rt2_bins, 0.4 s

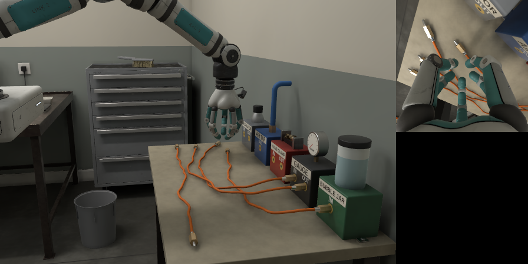R 703 210 74, -1 4 -100, -31 -95 -4, 33, tips 0 -26 146, 23 -8 145, 14 19 145, -13 19 145, -23 -7 145. Base. Camera 410 -897 384, 18 95 -26, 98 -19 0

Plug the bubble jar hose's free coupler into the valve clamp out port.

0 137 128 131 128 126 122 193 128 126 129 131 127 130 130 131 130 126 131 130 125 127 130 128 128 128
